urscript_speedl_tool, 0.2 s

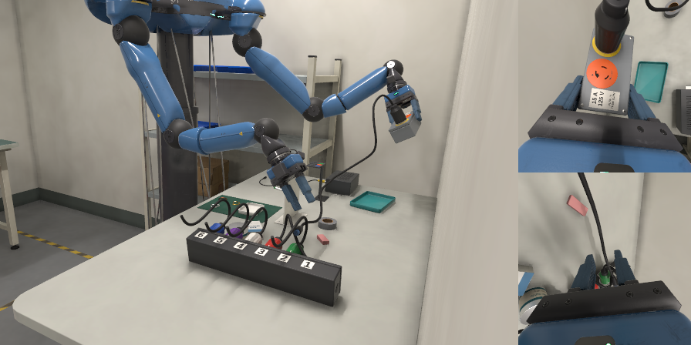R 129 340 935, 46 75 -47, 70 -63 -33, 36. L 516 165 1297, 10 77 -63, -68 51 52, 74. Base. Camera 471, 1 27 96, 100 -4 0

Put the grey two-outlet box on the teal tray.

speedl(in_tool([0.004, 0.001, 0.137, 0.00, -0.01, 0.04]), a=5) # right
rq_move(158) # right
speedl(in_tool([0.000, 0.000, 0.000, 0.00, 0.00, 0.00]), a=5) # left
rq_move(81) # left
set_base([0.000, 0.000, 0.00])
